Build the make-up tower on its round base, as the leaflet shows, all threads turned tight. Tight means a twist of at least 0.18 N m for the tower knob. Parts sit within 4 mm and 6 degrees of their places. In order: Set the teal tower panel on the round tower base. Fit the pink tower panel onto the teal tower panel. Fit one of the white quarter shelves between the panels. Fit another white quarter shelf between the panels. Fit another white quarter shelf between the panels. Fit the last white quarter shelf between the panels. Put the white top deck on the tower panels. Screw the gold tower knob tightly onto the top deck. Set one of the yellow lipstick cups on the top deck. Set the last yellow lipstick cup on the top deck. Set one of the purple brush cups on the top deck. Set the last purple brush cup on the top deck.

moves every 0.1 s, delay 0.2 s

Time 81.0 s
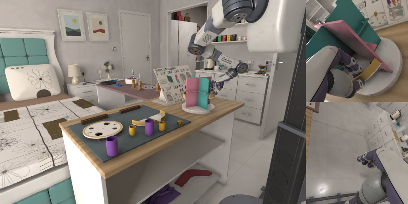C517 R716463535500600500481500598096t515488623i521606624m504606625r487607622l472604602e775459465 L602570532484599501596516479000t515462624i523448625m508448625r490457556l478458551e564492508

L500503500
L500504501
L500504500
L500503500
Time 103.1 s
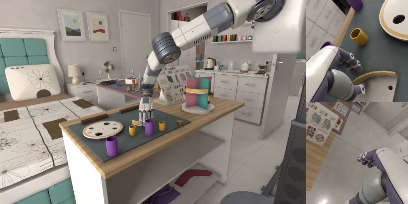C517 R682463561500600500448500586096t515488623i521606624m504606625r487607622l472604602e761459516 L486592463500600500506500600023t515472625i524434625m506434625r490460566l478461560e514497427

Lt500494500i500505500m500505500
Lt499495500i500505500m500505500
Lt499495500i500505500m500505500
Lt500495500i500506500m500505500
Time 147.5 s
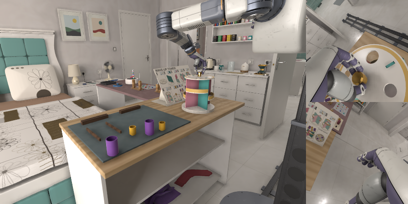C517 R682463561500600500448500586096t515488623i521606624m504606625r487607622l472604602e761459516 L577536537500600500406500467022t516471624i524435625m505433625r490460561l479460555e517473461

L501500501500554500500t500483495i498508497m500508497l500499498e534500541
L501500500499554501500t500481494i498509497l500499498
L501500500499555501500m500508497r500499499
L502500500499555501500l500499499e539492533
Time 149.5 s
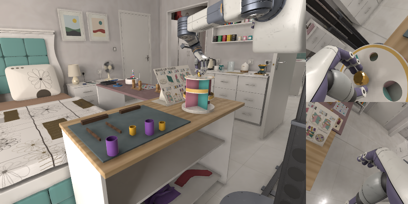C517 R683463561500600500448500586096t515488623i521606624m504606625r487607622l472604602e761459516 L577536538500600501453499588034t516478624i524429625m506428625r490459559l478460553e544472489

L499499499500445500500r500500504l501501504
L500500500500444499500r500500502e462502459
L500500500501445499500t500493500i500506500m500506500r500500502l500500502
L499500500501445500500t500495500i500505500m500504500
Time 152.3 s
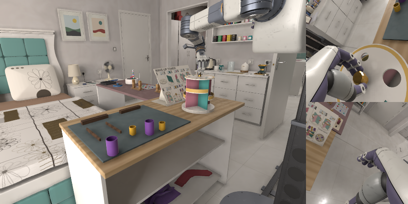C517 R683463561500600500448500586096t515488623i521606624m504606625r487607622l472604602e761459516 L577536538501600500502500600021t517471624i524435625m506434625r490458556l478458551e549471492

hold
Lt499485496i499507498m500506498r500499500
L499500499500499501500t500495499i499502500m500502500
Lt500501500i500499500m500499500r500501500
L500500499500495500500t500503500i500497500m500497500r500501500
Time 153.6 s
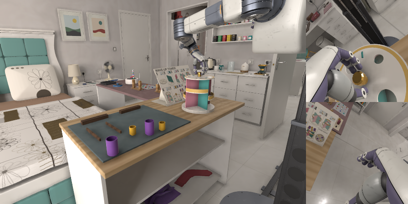C517 R682463561500600500448500586096t515488623i521606624m504606625r487607622l472604602e761459516 L577536538499600500430500572037t515479625i524428625m506427625r490460563l478460555e538474484

L500500500501450499500l501500502e467497463
L500500500501449500500t500493500i500506500m500506500r500500501
L500500499501449500500t500488500i500512500m500512500
L501500499501453500500t500496499i499502500m500502500
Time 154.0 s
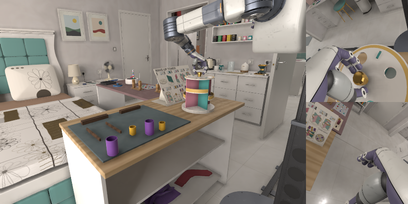C517 R682463561500600500448500586096t515488623i521606624m504606625r487607622l472604602e761459516 L577536538499600499401500510036t515479625i524428625m506427625r490460565l478461558e524475470

L501500499501469499500t501492498i499503499m500502499r500500498l500500499e488488483
L500500500t503484495i498506498m500506497r500500497l500500497
Lt502481494i499508497m500509496r500500497
L500500501500500500500r500500497l501500498
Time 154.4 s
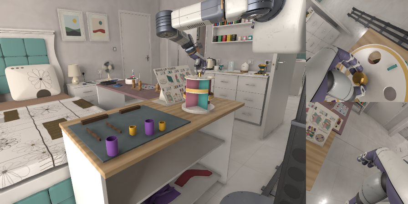C517 R682463561500600500448500586096t515488623i521606624m504606625r487607622l472604602e761459516 L577536537500600500413500452025t515473624i524433625m506432626r490460566l479461559e516471459

Lt501487497i499506499m500507498r500500497l501499498
Li499507499m500508498r500500497l501499498
L500499501500501500500r500500497l500500498
L500500501500502500500t502486496r500499497l500500498
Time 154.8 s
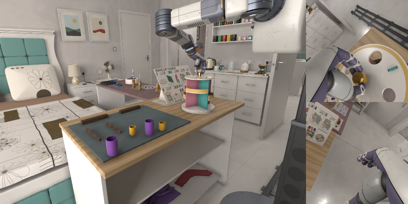C517 R682463561500600500448500586096t515488623i521606624m504606625r487607622l472604602e761459516 L577536537500600500414500450023t515471624i524434625m506433625r490460562l479460556e515470458

L500500501500514500500i499506498m500507497l500500498e505510506
L500500500500533501500
L500501500500549500500t500487496r500499498l500499498
L501500501500556500500t500486496
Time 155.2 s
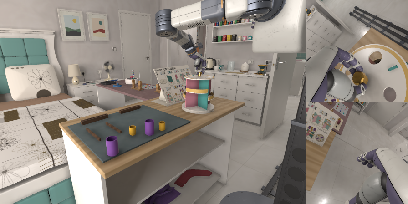C517 R682463561500600500448500586096t515488623i521606624m504606625r487607622l472604602e761459516 L577536537500600500410500456023t516472624i524434625m506433625r490459558l479460553e516471459

L501500500500559500500t500484495i499508498m499508497e535502544
L501500500500560500500t500482495i499509498m499509497r499499499l500499500
L501500500499559500500t500481494
L501500500499559501500e542491537
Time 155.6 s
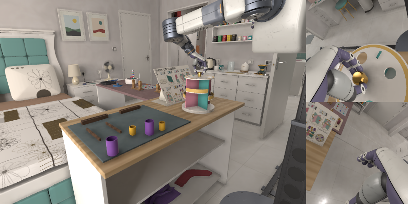C517 R682463561500600500448500586096t515488623i521606624m504606625r487607622l472604602e761459516 L577536538500600501404500527023t516471624i524434625m506433625r490458556l478459551e527476473

L501500500500559501500r500499500
L501500500500560501500
L501500500500547501500
L500500499500525501500
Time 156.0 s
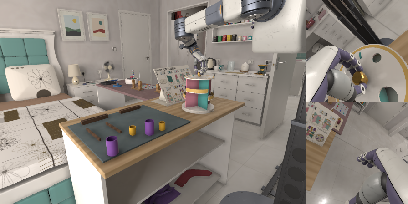C517 R682463561500600500448500586096t515488623i521606624m504606625r487607622l472604602e761459516 L577536538501600500453500588022t516471624i524434625m506434625r490457556l478458551e542473487

L500500499500508501500e503495502
hold
hold
Lt499486496i499507498m500507497
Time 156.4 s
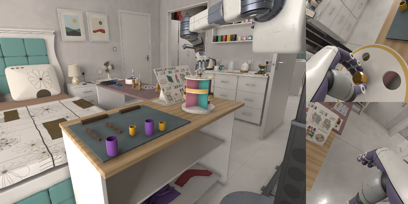C517 R682463561500600500448500586096t515488623i521606624m504606625r487607622l472604602e761459516 L577536538501600500494500600022t516471624i524434625m506434625r490457556l478458551e548472491

L500500500500499501500t500495499i500502499m500502499
Lt500501500i500499500m500499500
L500500499500495500500t500503500i500497500m500497500
L500500499500478500500t500505500i500495500m500495500
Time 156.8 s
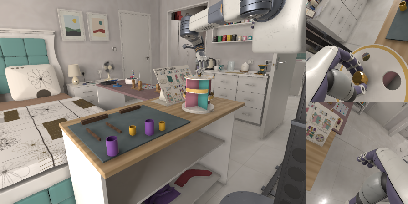C517 R682463561500600500448500586096t515488623i521606624m504606625r487607622l472604602e761459516 L577536538500600500493500600024t516472624i524434625m506433625r490457556l478458551e549471492

L499500500500459500500t499506500i500495500m500495500r500502503l501502503e480507486
L499500500500448500500r500503504l500501503
L499500500501445500500t499502500r500502507l500501504e464507472
L499500500501445499500m501500500
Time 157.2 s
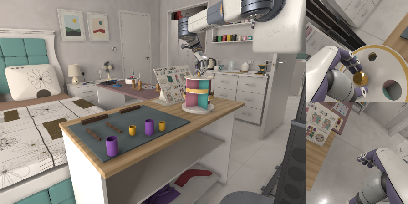C517 R683463561500600500448500586096t515488623i521606624m504606625r487607622l472604602e761459516 L577536538499600500457500590035t516478624i524428625m506428625r490458558l478459553e545473489

L499500500501445499500r500500504e461504464
L500500499500444499500r500500502l500500502
L500499499500445500500t500494500i500506500m500506500r500500502l501501504
L500500500501445500500t500495500i500504500m500504500e468496459
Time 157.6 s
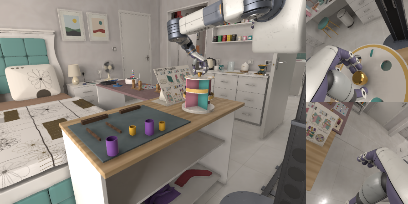C517 R682463561500600500448500586096t515488623i521606624m504606625r487607622l472604602e761459516 L577536538499600500407499536037t515479624i524428625m507427625r490460564l478460556e531476477

L500500500501448499500t500493499m500503499r500499500l501501501
L501499500501466499500t501487497i499506499m500506498r500500497l500500498
Lt502481495i499509498m499509497r500500497
Lt502483495i499509498m499509497r500500497l501500497
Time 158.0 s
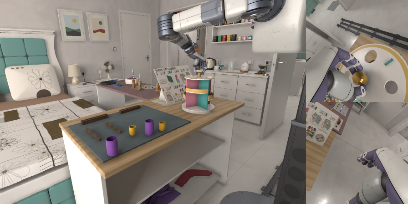C517 R682463561500600500448500586096t515488623i521606624m504606625r487607622l472604602e761459516 L577536537500600499406500465026t515473624i524432625m507432625r490459565l479461559e518474462

Lt502482495i499508498m500509498r500500497l501499498
Li499508498l501499498
Lr500500497l500500498
L500500500500502500500t502481494m499508497l500500498
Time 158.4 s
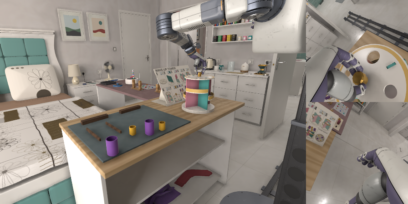C517 R682463561500600500448500586096t515488623i521606624m504606625r487607622l472604602e761459516 L577536537500600500408500460022t515471624i524434625m506434625r490460561l479460556e517474460

L500500500500513500500
L500501500500530500500r500499497l500499498e513505519
L501501500500544500500
L501500501500550500500
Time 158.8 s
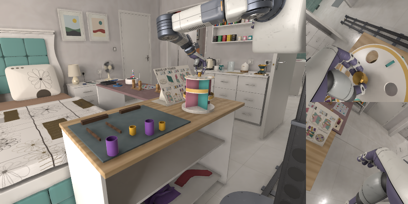C517 R682463561500600500448500586096t515488623i521606624m504606625r487607622l472604602e761459516 L577536537500600500404500471022t516471624i524434625m506434625r490460559l479460553e517474461

L501500501500552500500r500499499l500499499e532500539
L501501500500553500500
L501500500500553501500t499482495r499499499
L501500500500554501500e538493534
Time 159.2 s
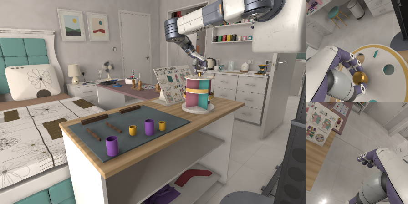C517 R682463561500600500448500586096t515488623i521606624m504606625r487607622l472604602e761459516 L577536538500600500407500538021t517471624i524434625m505434625r490458557l478458552e527476474

L501500500499554501500
L500501499499553501500
L500500499500542501500e522492516
L500500499500523501500
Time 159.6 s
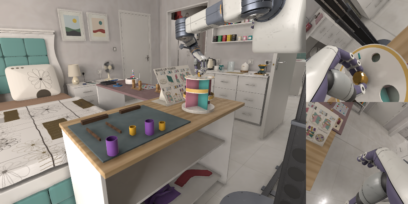C517 R682463561500600500448500586096t515488623i521606624m504606625r487607622l472604602e761459516 L577536538501600500457500590022t516471624i524434625m505434625r490458556l478458551e542474487

hold
hold
hold
Lt499486496i499506498m501506498r500499500
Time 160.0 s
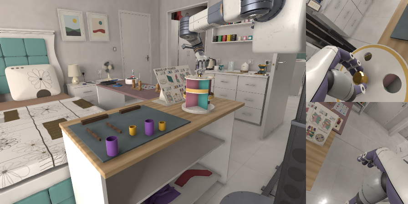C517 R682463561500600500448500586096t515488623i521606624m504606625r487607622l472604602e761459516 L577536538500600500485500599022t516471624i524434625m505434625r490458556l478458551e547472491

L500500500500499501500t500495499i500502500m500502500
Lt500501500i500499500m500499500r500501500
L500500499500495500500t500503500i500497500m499497500r500501500
L500501499500478500500t500505500i500495500m500495500
L499501500500459500500t500506500i500494500m500495500r500500503l501502502e478508484
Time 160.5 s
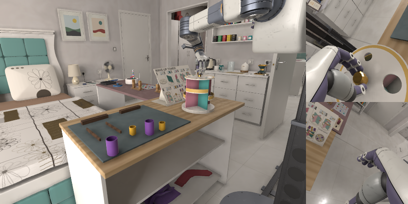C517 R682463561500600500448500586096t515488623i521606624m504606625r487607622l472604602e761459516 L577536538500600500483500599025t516473624i524433625m506433625r490458556l478458551e548472491

L498501500500447500500i500496500m501497500r500501504l500501503
L499500500501445500500t499502500r500501507l500502505e463506471
L499500499501444500500
L500499499500445500500r500500504e461503461
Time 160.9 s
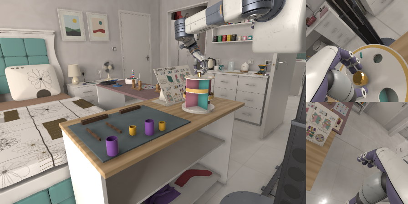C517 R683463561500600500448500586096t515488623i521606624m504606625r487607622l472604602e761459516 L577536538499600500434500575036t516479624i524427625m506428625r490459560l478459554e541475486

L500499499500445499500r500500502l501500502
L500499500501445499500t500493500i499506500m500506500r500500502l501500503e466497459
L500500500501446500500t500488500i500512500m500511500
L500500500501450500500t500497500i500502500m500501500
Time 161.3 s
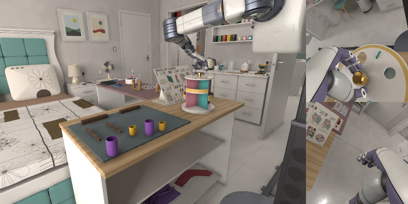C517 R682463561500600500448500586096t515488623i521606624m504606625r487607622l472604602e761459516 L577536537499600499400499508036t515479624i524427625m506428625r490460565l478461558e525476471

L501499499501466499500t501493498i499502499m500503498r500500499l500500499e485489479
L500500500501485499500t502485495i498505497m500506496r500500497l500500497
L500500501t503482494i499508497m500509496l501500497
Li499508498r500500497
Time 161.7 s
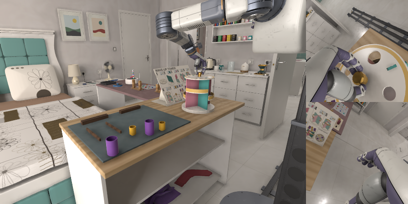C517 R682463561500600500448500586096t515488623i521606624m504606625r487607622l472604602e761459516 L577536537500600500412500452024t514472624i524433625m506433625r490460565l478461559e516473459

Lt503483495i499509498m499509497r500500497l501499498
Ll501499498
Lr500500497l500500498
L501499500500501500500t502482495l500500498
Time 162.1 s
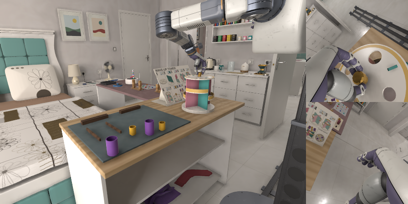C517 R682463561500600500448500586096t515488623i521606624m504606625r487607622l472604602e761459516 L577536537500600500412500452023t515471624i524434625m506434624r490460561l479460555e516472458

L500500500500504500500r500499497l500500498
L500500500500520500500
L500500500500538500500r500499498l500499498
L501500500500552500500e525509535
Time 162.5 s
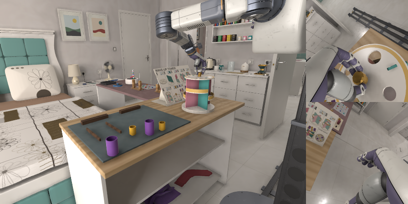C517 R682463561500600500448500586096t515488623i521606624m504606625r487607622l472604602e761459516 L577536537500600500410500456022t516471624i524434625m506434624r490459558l479460553e516472459

L501500501500557500500
L501500501500558500500t499483495r500499499l500499499
L501500500500559500500e540496543
L501500499500559501500
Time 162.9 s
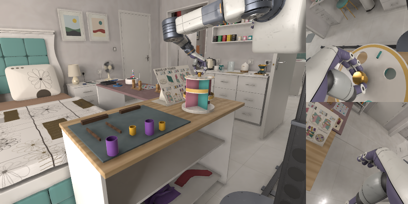C517 R682463561500600500448500586096t515488623i521606624m504606625r487607622l472604602e761459516 L577536538500600500403500524022t517471624i524434625m505434624r490459557l478459551e525476470

L501500500500559501500
L500500500499558501500e538489529
L500500499499558501500
L500500499500541501500
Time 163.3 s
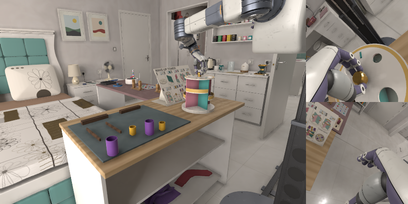C517 R682463561500600500448500586096t515488623i521606624m504606625r487607622l472604602e761459516 L577536538501600500450500587022t516471624i524434625m505434624r490458556l478458551e540475485

L500500499500520501500
Lt498482494m501507498r499499500
hold
hold
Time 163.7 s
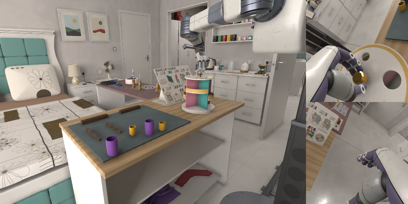C517 R683463561500600500448500586096t515488623i521606624m504606625r487607622l472604602e761459516 L577536538500600500496500600022t516471624i524434625m505434624r490458556l478458551e549471491

Lt499489497i499505499m500505498
L500500499500499501500t500498500i500501500m500501500
L499500499500498501500t501502500i500498500m500499500
L499500499501494500500t501503500i500496500m500496500
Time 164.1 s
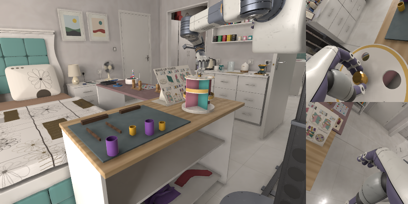C517 R682463561500600500448500586096t515488623i521606624m504606625r487607622l472604602e761459516 L577536538500600500496500600023t515471624i524434625m506434625r490457556l478458551e549471492

L499500500501477500500t500505500i500494500m500494500r500501501l500501501
L499500500500459500500t500505500i500496500r500500503e481506487
L499501500500448500500r500501505l501502505
L499501500500446500500r500501503l501501504
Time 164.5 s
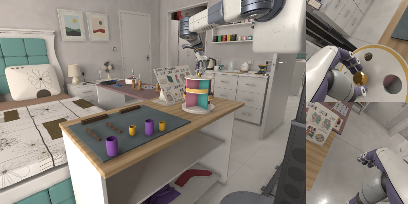C517 R683463561500600500448500586096t515488623i521606624m504606625r487607622l472604602e761459516 L577536538500600500475500597033t515477624i524429625m506429625r490458557l478459551e547472491

L499500499500445500500r501503504l501501506e462505469
L500500500501445500500r500502504
L500500500501444500500l501501503
L500500499501445499500t500494500i500505500m500506500r500499503l500500502e464501459
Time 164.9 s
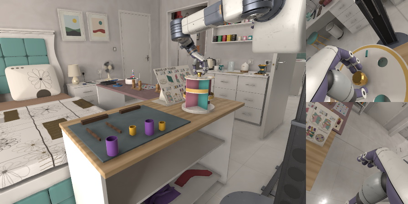C517 R682463561500600500448500586096t515488623i521606624m504606625r487607622l472604602e761459515 L577536537499600499416499554036t515479624i524428625m506427625r490460562l479460557e535475481

L499499499501445499500t500488500i500511500m500512500l500500501
L500499500501448499500t500491500i500508500m500508500
L501499500501465499500t500496499i499500500m500501499
Lt501489497i498502499m500504497r500500497l500500498
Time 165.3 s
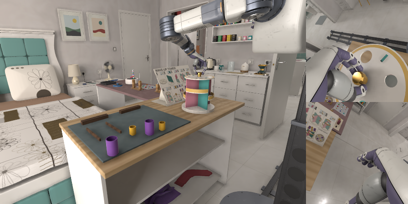C517 R682463561500600500448500586096t515488623i521606624m504606625r487607622l472604602e761459516 L577536537499600499402499482024t515473625i524434625m506433626r490460566l479461560e521475466

Lt502482494i498506498m499508496l501500497
Lr500500497
Lt502483495i499509498m499510497r500500497l501499497
Lt502482494i499510497m500511496r500500497
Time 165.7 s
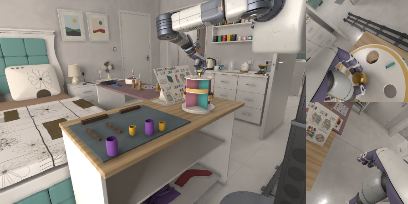C517 R682463561500600500448500586096t515488623i521606624m504606625r487607622l472604602e761459516 L577536537500600500408500461023t515471624i523434625m506433625r490460563l479461557e517474460

Lr500500497l500500498
L500500501500502500500t501484495i499507498m500509497r500500497l500500498
L500500501500512500500t501487497i500505499m500507498l500500498
L500500501500529501500t501486496i499506498r500499498l500499498e513502520
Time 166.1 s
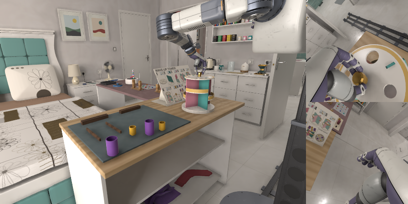C517 R682463561500600500448500586096t515488623i521606624m504606625r487607622l472604602e761459516 L577536537500600500408500462022t515472624i523435625m506434625r490460560l479460554e517474460

L500500501500542501500t500484495i499507498m500509497l500499498
L500500501500548500500t500487496i499506498m500507497r499499499
L500500500499550500500t500485496i499507498m499508497r499499499l500499499
L500500500499551500500t500483495i499508498m499509497e535498539
